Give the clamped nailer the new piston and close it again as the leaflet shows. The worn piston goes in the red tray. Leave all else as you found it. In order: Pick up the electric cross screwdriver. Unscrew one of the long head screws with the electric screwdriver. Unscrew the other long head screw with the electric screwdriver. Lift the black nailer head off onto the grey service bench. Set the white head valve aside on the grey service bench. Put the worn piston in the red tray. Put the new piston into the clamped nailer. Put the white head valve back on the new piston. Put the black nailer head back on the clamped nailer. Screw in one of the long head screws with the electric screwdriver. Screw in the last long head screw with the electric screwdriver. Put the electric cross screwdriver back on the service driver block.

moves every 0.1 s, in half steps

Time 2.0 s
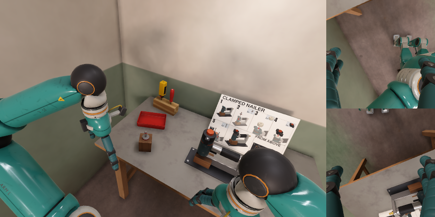C538 R545609281500600501436499577126t500425646i512574647m488574647e586572222 L465604325500600500564500423126t500575645i512426647m488426647e402581311

hold
R500496500e504506506 L500496500
R498484500e508512516 L498484498e500492510
R498468500e510506522 L498470498e498478510
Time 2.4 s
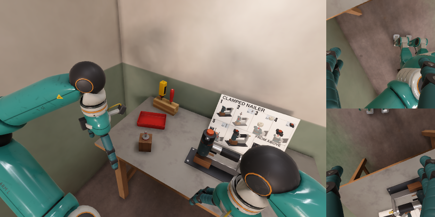C538 R545607281500600501436499577126t500425646i512574647m488574647e587574223 L465601325500600500564500423126t500575645i512426647m488426647e402581312

R498456498502500498500e506494522 L498458500502500498500e496464506
R498446498e500484518 L498448498e498454504
R498444498e494476514 L498444498e500452502
R498446500e492472510 L500448500e500452502
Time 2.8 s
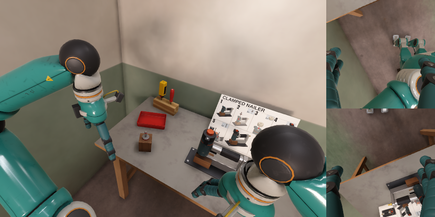C538 R545595280501600502436499577126t500425646i512574647m488574647e587570227 L465590325500600501564500423126t500575645i512426647m488426647e402571312

R498454500e492470506 L500454500e498456504
R498458498500500498500e492468502 L498458498500500498500e496458508
R498458498e492466498 L498458498e494460510
R498456500e490464498 L498458500e496458510
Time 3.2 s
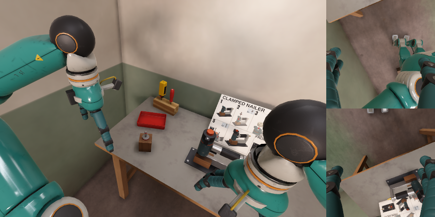C538 R544586280502600502436499577126t500425646i512574647m488574647e585563228 L464582325501600501564500423126t500575645i512426647m488426647e401562314

R500458500e488466496 L500458500e498456510
R500460500e488466494 L500458500e498458510
R502462500e486466490 L502462500e498460512
R504472502e486468488 L502470502e500466518
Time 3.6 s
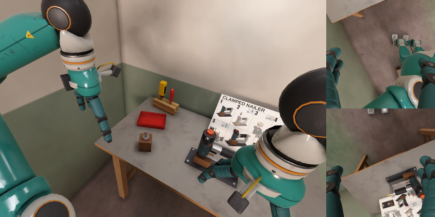C538 R544576280502600502436500577126t500425646i512574647m488574647e582556226 L465572324501600501564500423126t500575645i512426647m488426647e400553316

R504486504498500502500e486474484 L504482504498500502500e498468516
R506500506498500504500 L506496506e502480512
R506508504 L506504504498500502500e504494506
R504508502 L504504502e506504506
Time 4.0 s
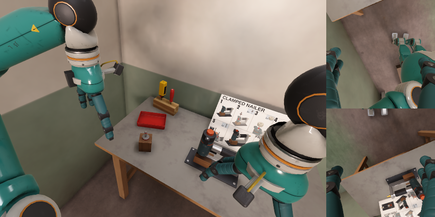C538 R546577281499600500436499577126t500425646i512574647m488574647e581553224 L466571325499600499564500423126t500575645i512426647m488426647e401548319

hold
hold
hold
B501502499
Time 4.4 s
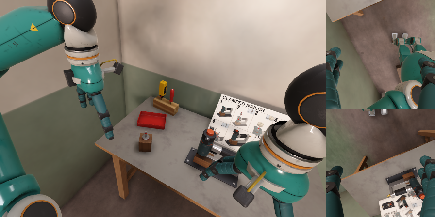C538 R545576281500600501436499577126t500425646i512574647m488574647e581553224 L465571325499600499564500423126t500575645i512426647m488426647e401549319

B502505498
B504508496
B506512494
B508516493
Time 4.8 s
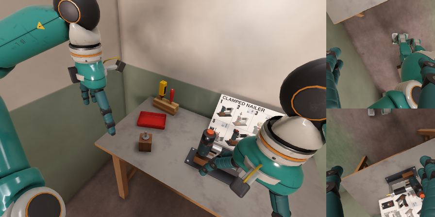C538 R545576283500600501437499578126t500425646i512574647m488574647e580553227 L466571329499600499563500422126t500575645i512426647m488426647e401549323

B509520491
B511523489
B513525488
B514528487
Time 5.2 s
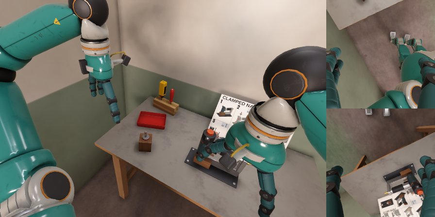C538 R545576292500600501440499580126t500425646i512574647m488574647e578553234 L467571339499600499560500420126t500575645i512426647m488426647e402549336

B515531486
B516533485
B517534484
B518536483
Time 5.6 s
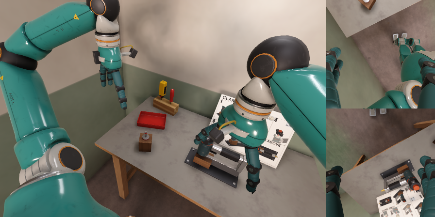C538 R545576306500600501444499583126t500425646i512574647m488574647e575553244 L469571357499600499556500417126t500575645i512426647m488426647e404548354

B519537482
B519538482
B519539482
B519539482
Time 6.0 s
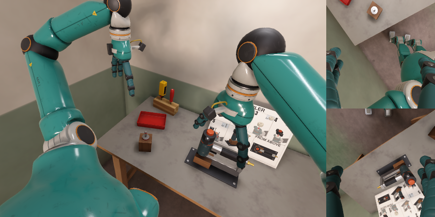C538 R545576320500600501448499586126t500425646i512574647m488574647e572553257 L473571376499600499552500414126t500575645i512426647m488426647e408549376

B519538482
B519538482
B519537483
B518536483
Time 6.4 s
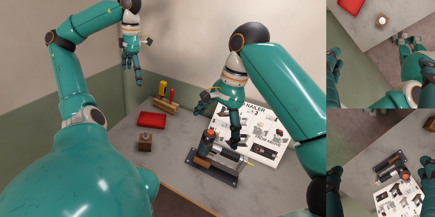C538 R547576334500600501453499588126t500425646i512574647m488574647e571553270 L478571394499600499547500412126t500575645i512426647m488426647e412549397

B517534484
B516532485
B515530486
B513528487
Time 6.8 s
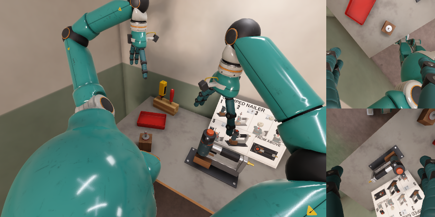C538 R549576346500600501457499590126t500425646i512574647m488574647e569553281 L482571408499600499543500410126t500575645i512426647m488426647e417549415

B512525488
B510522490
B509519491
B507515493
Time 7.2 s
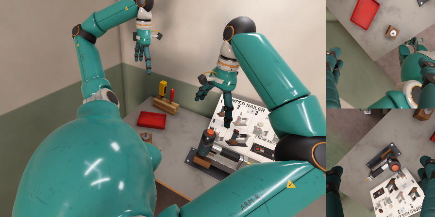C538 R550576354500600501460499591126t500425646i512574647m488574647e569553289 L485571418499600499540500409126t500575645i512426647m488426647e421549428

B506511495
B504508496
hold
hold
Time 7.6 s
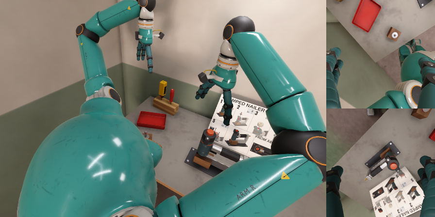C538 R551576356500600501461499592126t500425646i512574647m488574647e569553291 L487571421499600499540500408126t500575645i512426647m488426647e423549433

hold
hold
hold
hold
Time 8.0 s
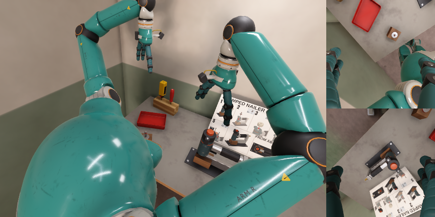C538 R551576355500600501460499592126t500425646i512574647m488574647e569553291 L486571420499600499540500408126t500575645i512426647m488426647e423549432

R510512490500494500500t500508500i500492500m500492500e506498482 Lt500492500i500509500m500509500
R522528478500486500500t500512500i500488500m500488500e514500462 Lt500488500i500512500m500512500
R538546462500478500500t500511500i500489500m500489500e520500440 Lt500489500i500511500m500511500
R550562452500472500500t500509499i500490499m500490499e520498424 Lt500491499i500511499m500511499
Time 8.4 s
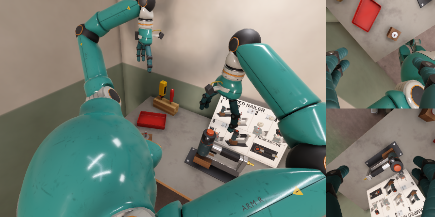C538 R557584350501600501450499586108t500437646i512562647m488562647e571553284 L486571421499600499540500408108t500564646i512438647m488438647e423549432

R556566448500468502500t500507500i500491500m500491500e518502418 Lt500493500i500511500m500511500
R556566446500468502500t500506500i500496500m500496500e520520428 Lt500494500i500511500m500511500
R554568448500468500500t500501500e524540438 Lt500494500i500505500m500505500
R556570448498468500500t500502501i500494500m500494500e522548442 Lt500493500i500504500m500504500
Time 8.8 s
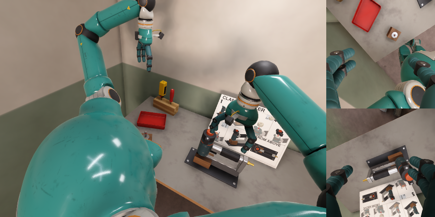C538 R569598339500600501430499572097t500442646i512556647m488556647e576557268 L486571421499600499540500408090t500556646i512449647m488449647e423549432

R556568448498468500500t500499500i500498500m500498500e518546442 Lt500498500i500501500m500501500
R554566448500468500500t500501500i500499500m500499500 Lt500497501i500507500m500507500
R552566450500470500500t500511500i500493500m500493500 Lt500500499i500502500m500502500
R548554456500472500500t500502500i500501500m500501500 Lt500497500i500502500m500502500
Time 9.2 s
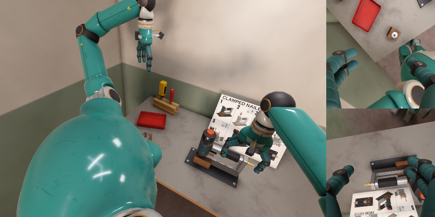C538 R579611329500600500417500556092t500444646i512553647m488553647e579567256 L486571421499600499540500408083t500553646i512453647m488453647e423549432

R534542468500480500500t500504500i500497500m500497500 Lt500488500i500507500m500507500
R520528480500488500500t500497499i500504500m500504500 Lt500498500i500498500m500498500
R510512490500494498500t500498499
hold
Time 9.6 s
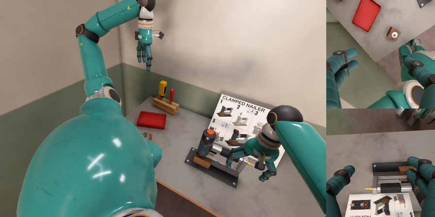C538 R585617324500600500412500547091t500446646i512553647m488553647e579571250 L486571421499600499540500408080t500549646i512452647m488452647e423549432

Li500498500m500498500
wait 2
L500500502
L502500506498496498500
L506502510496490498500
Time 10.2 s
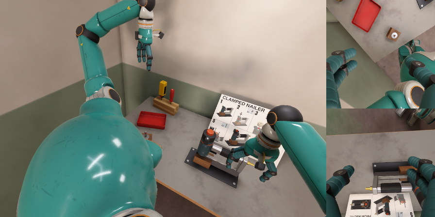C538 R585617324500600500412500547092t500445645i512554647m488554647e579571250 L487571421500600499542499409082t500550646i512451647m488451647e423549433

L508504516494486496500e498504504
L510506522494482496500e498508506
L514508526492478494500e500514510
L518512532490474494500e504518512
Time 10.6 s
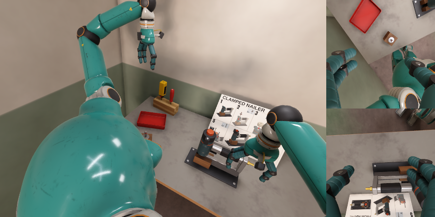C538 R585617324500600500412500547092t500445645i512554647m488554647e579571250 L489572425503600494552493415082t500550646i512451647m488451647e423551434

L520510538488470494500e504518512
L520514544486464496500e506520516
L522518548486462496500e508520516
L524522550486460496500e508520516
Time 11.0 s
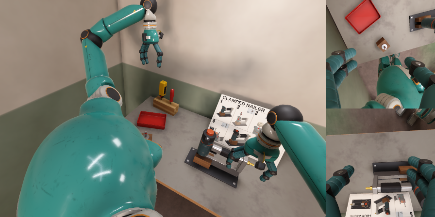C538 R585617324501600500412500547092t500445645i512554647m488554647e579571250 L493574434510598486571483432082t500550646i512451647m488451647e424555437

L528530554484456500500e514522518
L530532556484454500500e516522518
L530538558486454502500e518524520
L530540560486452504500
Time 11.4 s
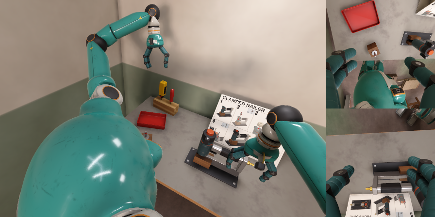C538 R585617324500600500412500547092t500445645i512554647m488554647e579571250 L500582446516596478589477462082t500550646i512451647m488451647e427560442

L530544558486450508500
L532554558488450510500
L532552558490450510500
L528550558492452512500e530512512
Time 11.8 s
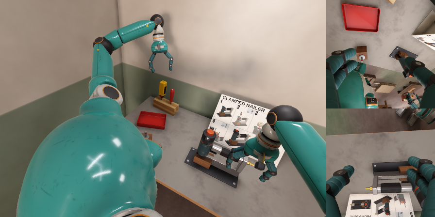C538 R585617324500600500412500547092t500445645i512554647m488554647e579571250 L507593460518595475598482504082t500550646i512451647m488451647e433564445

L524552556494452514500e530506510
L524552556496450516500e536502510
L518552554500452518500e532504508
L514544550502456516500e530500506
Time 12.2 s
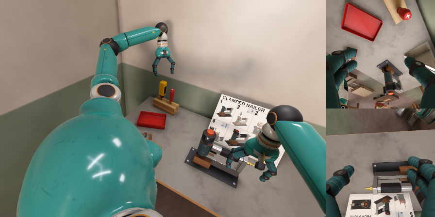C538 R585617324500600500412500547092t500445645i512554647m488554647e579571250 L511602471516596478594492534082t500550646i512451647m488451647e440566447

L510540548504458516500e530498504
L506534548506460516500e528496502
L502530546508462516500e528496502
L500524544510466514500e524494500
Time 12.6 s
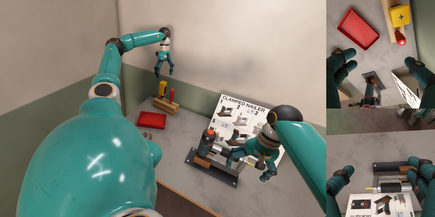C538 R585617324500600500412500547092t500445645i512554647m488554647e579571250 L513611482509599486578502563082t500550646i512451647m488451647e447565448

L498520540512468512500e520490498
L496512538512472510500e516492498
L494506534510474508500e514490496
L492506530510478508500e512492498
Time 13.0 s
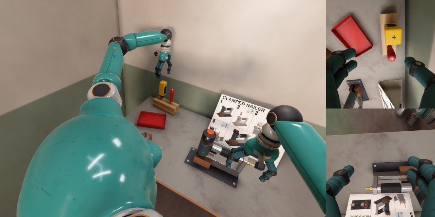C538 R585617324500600500412500547092t500445645i512554647m488554647e579571250 L511614490504600494563502578082t500550646i512451647m488451647e451563448

L494502526510482506500e510492498
L494502520506486506500e508494496
L496502514504490504500e508496498
L498500508504492502500
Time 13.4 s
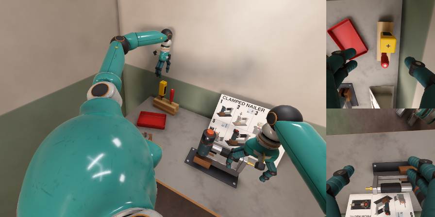C538 R585617324500600500412500547092t500445645i512554647m488554647e579571250 L510614494500600499555500584082t500550646i512451647m488451647e453562448

L498500504
hold
L500500500
hold
Lt500498500
L502512502t500494500i500505500m500505500
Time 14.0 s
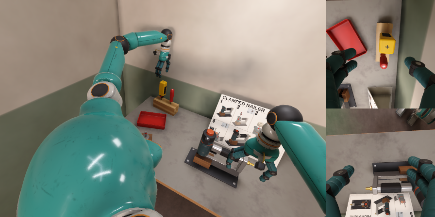C538 R585617324500600500412500547092t500445645i512554647m488554647e579571250 L510614495500600500554500584082t500550646i512451647m488451647e453562448

L506530506
L510556512500502502500t500496500
L512582518i500505500m500505500
L510598516i500505500m500505500
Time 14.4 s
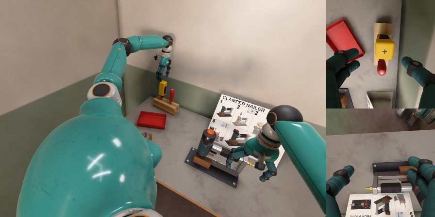C538 R585617324500600500412500547092t500445645i512554647m488554647e579571250 L512625497499600500555501584072t500545646i512456647m488456647e456565449

L506600508t500498500i500505500m500505500
L502590502t500496500i500505500m500505500
L500578500t500495500i500505500m500505500
L500558500t500495500i500505500m500505500e504510500
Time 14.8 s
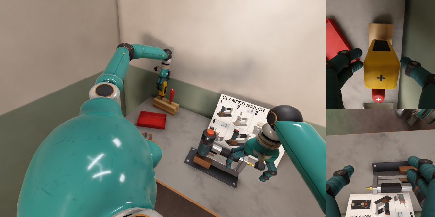C538 R585617324500600500412500547092t500445645i512554647m488554647e579571250 L513645498499600500555501584063t500542646i512462647m488462647e458571450

L500538500t500495500i500505500m500505500
L500520500t500495500i500505500m500505500
Lt500495500i500505500m500505500
Lt500495500i500505500m500505500
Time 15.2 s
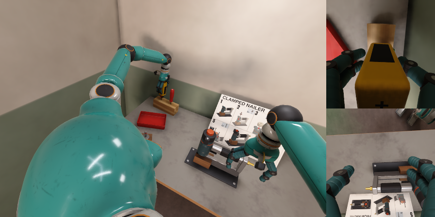C538 R585617324500600500412500547092t500445645i512554647m488554647e579571250 L512650498500600500554500584052t500536646i512467647m488467647e459572450

Lt500495500i500505500m500505500
Lt500495500i500505500m500505500
Lt500495500i500506500m500506500
Lt500495500i500506500m500506500
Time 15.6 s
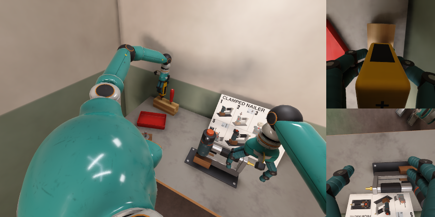C538 R585617324500600500412500547092t500445645i512554647m488554647e579571250 L512650498500600500555500584042t500531646i512472647m488472647e459572450

Lt500495500i500501500m500501500
Lt500494499i500504499m500504499
Lt500485495i500511496m500511496
Lt500477492i500519494m500519494
L500486500t500476491i500519494m500519494
L500462500t500476491i500520494m500520494
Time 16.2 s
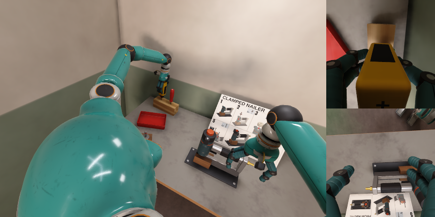C538 R585617324500600500412500547092t500445645i512554647m488554647e579571250 L512650498499600500555501584036t500528645i512474647m488474646e459571450

L500430500
L500400498
L504398488
L512414472
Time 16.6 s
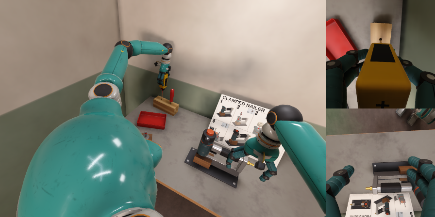C538 R585617324500600500412500547092t500445645i512554647m488554647e579571250 L513632497500600500555500584036t500528645i512475647m488475646e457566449

L522434446
L532450422
L538462406e488478492
L542462400500500500500e496478492
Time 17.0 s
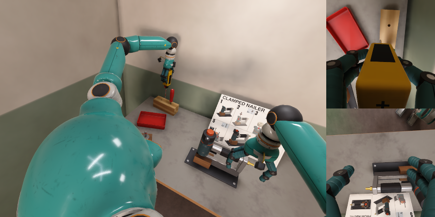C538 R585617324500600500412500547092t500445645i512554647m488554647e579571250 L519621482500600500555500584036t500528645i512475647m488475646e453562448

L542462400e502480492
L542466400e512484494
L542462402e518480492
R500498500500500500500 L542460400
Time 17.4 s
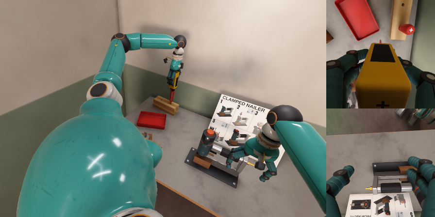C538 R585617324500600500412500547092t500445645i512554647m488554647e579571250 L527614464500600501555500584036t500528645i512475647m488475646e455558446

L540464400500500500500
R500500500 L540464400
L540462400
L542462400e544470480
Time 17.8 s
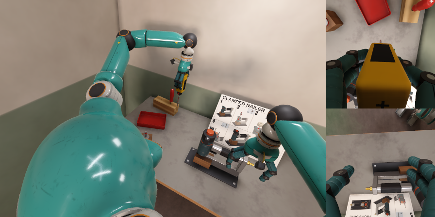C538 R585617324500600500412500547092t500445645i512554647m488554647e579571251 L536605439499600501555499584036t500528645i512475647m488475646e463553444

L540462402e548468476
L540464402e554468472
L540464400e556466466
L539460398
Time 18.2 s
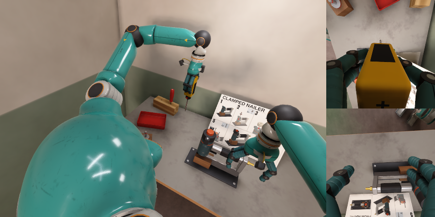C538 R585617324500600500412500547092t500445645i512554647m488554647e579571251 L545597418499600501555499584036t500528645i512475647m488475646e474546437

L540464400
L540462402
L540464402
L540464400
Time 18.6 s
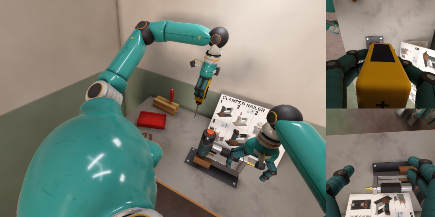C538 R585617324500600500412500547092t500445645i512554647m488554647e579571251 L554590397499600501555500584036t500528645i512475647m488475646e488540428

L540462400
L540464402e554474430
L534476414e544476434
L526492432e538490450
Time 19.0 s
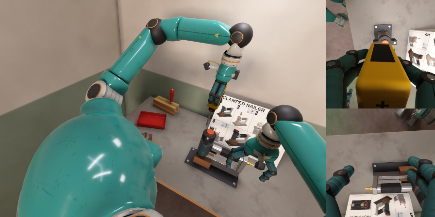C538 R585617324500600500412500547092t500445645i512554647m488554647e579571251 L562584377499600501554500584036t500528645i512475647m488475646e500535413

L516504458e520498474
L508524484
L502518496
hold
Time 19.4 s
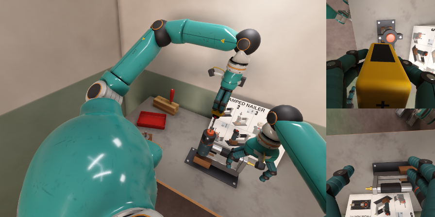C538 R585617324500600500412500547092t500445645i512554647m488554647e579571251 L565586371499600501554500584036t500528645i512475647m488475647e503535410

hold
hold
L500502500
L502518498
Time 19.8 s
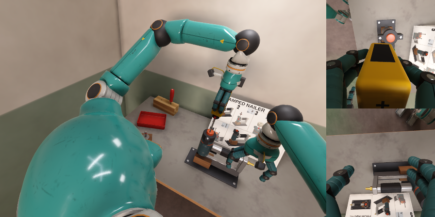C538 R585617324500600500412500547092t500445645i512554647m488554647e579571250 L564587371499600501555500584036t500528645i512475647m488475647e503535410

L502532496
L500534496
L498528496
L500522498
